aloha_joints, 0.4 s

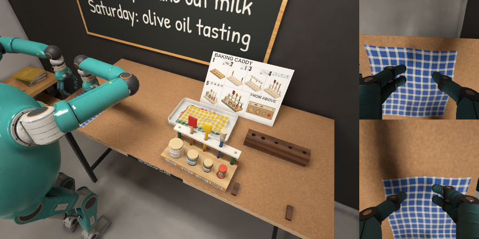R joints 104 42 -73 109 88 -89 -93, 422 -17 80, 1 1 -100, -100 -3 -1, 46, tips 0 -32 145, 12 31 146, -12 31 147. L joints 95 71 -69 124 -91 86 77, 417 181 81, 2 0 -100, 100 3 2, 46, tips 0 32 146, 12 -31 147, -12 -31 146. Torso joints 420. Base. Camera -117 -849 828, 61 35 -71, 50 -87 0
[1.658, 1.231, -1.211, 2.163, -1.581, 1.503, 1.341, 0.36, 0.000, 0.032, 0.146, 0.012, -0.031, 0.147, -0.012, -0.031, 0.146, 1.811, 0.733, -1.272, 1.905, 1.535, -1.551, -1.615, 0.36, 0.000, -0.032, 0.145, 0.012, 0.031, 0.146, -0.012, 0.031, 0.147, 0.420, 0.000, 0.000, 0.000]

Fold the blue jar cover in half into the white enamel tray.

[1.610, 1.279, -1.216, 2.225, -1.600, 1.470, 1.347, 0.36, 0.000, 0.032, 0.146, 0.012, -0.031, 0.147, -0.012, -0.031, 0.146, 1.794, 0.695, -1.288, 1.932, 1.511, -1.540, -1.556, 0.36, 0.000, -0.032, 0.145, 0.012, 0.031, 0.146, -0.012, 0.031, 0.146, 0.420, 0.000, 0.000, 0.000]
